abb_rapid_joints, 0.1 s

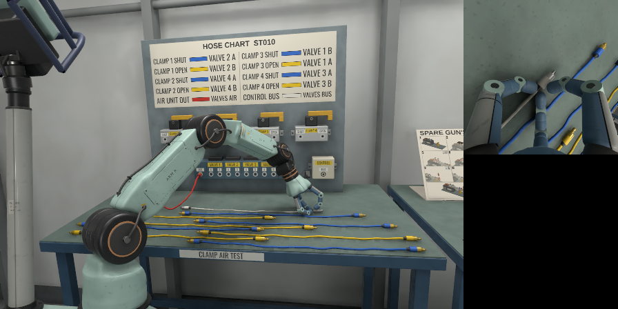R joints 38 41 67 -24 48 131, 466 -507 6, -3 -50 -87, -90 -37 24, 14, tips 0 -15 133, 15 11 131, -10 6 133. Torso joints 151. Base. Camera -706 -402 463, 97 16 -19, 15 -99 -4
MoveAbsJ [38.2,41.5,66.5,-24.0,48.3,131.3], vmax, fine, tool0;
g_MoveTo 13.9;
Set_thumb [0.0,-14.7,132.6];
Set_index [15.1,10.6,131.4];
Set_middle [-10.1,6.1,132.8];
Set_torso [151.0];
Set_base [0.0,0.0,0.0];

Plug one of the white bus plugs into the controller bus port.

MoveAbsJ [38.2,42.2,66.1,-23.9,48.3,131.2], vmax, fine, tool0;
g_MoveTo 12.5;
Set_thumb [0.0,-16.4,132.8];
Set_index [16.6,9.6,132.4];
Set_middle [-5.6,3.1,132.8];
